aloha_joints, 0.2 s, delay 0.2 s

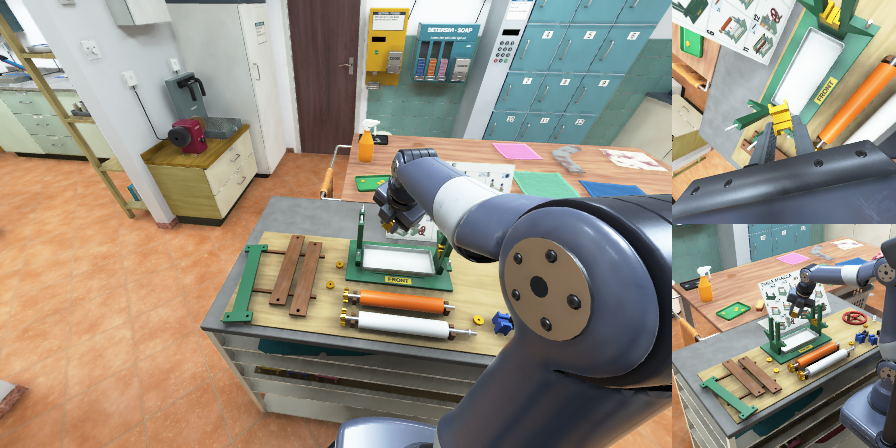R joints -12 17 87 -1 54 -125, 532 96 229, 38 7 -92, -62 -72 -31, 25. Torso joints 488. Base. Camera 24 165 662, 75 10 -66, 14 -99 0
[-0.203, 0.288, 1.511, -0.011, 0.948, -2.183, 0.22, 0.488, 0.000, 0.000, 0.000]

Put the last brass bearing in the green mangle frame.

[-0.382, 0.324, 1.430, -0.258, 0.857, -2.524, 0.13, 0.488, 0.000, 0.000, 0.000]
